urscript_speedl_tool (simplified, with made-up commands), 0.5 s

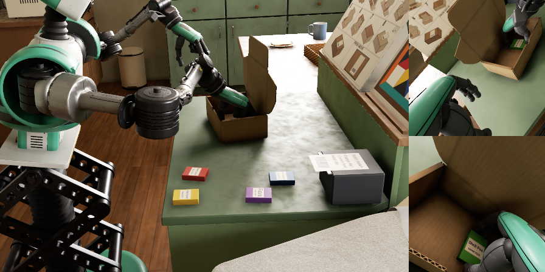R 65 547 1258, -1 100 1, 98 1 20, 53, tips 15 13 124, 23 81 125, 6 81 125, -10 43 56, -22 42 51. L -66 419 1516, 0 100 0, -94 0 33, 57, tips 15 -11 125, 24 -83 126, 6 -83 125, -10 -40 66, -21 -39 60. Base. Camera 567, -2 42 91, 100 5 0

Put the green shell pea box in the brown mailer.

right: speedl(in_tool([0.000, 0.000, 0.000, 0.00, 0.00, 0.00]), a=5)
right: rq_move(81)
right: set_thumb([-0.003, -0.042, 0.004])
right: set_index([0.001, 0.025, 0.002])
right: set_middle([0.000, 0.026, 0.002])
right: set_ring([0.000, -0.004, 0.008])
right: set_little([0.000, -0.003, 0.006])
left: speedl(in_tool([0.000, 0.000, 0.000, 0.00, 0.00, 0.00]), a=5)
left: rq_move(103)
left: set_thumb([0.000, 0.000, 0.000])
left: set_index([0.000, 0.000, 0.000])
left: set_middle([0.000, 0.000, 0.000])
left: set_ring([0.000, 0.000, 0.000])
left: set_little([0.000, 0.000, 0.000])
set_base([0.000, 0.000, 0.000])
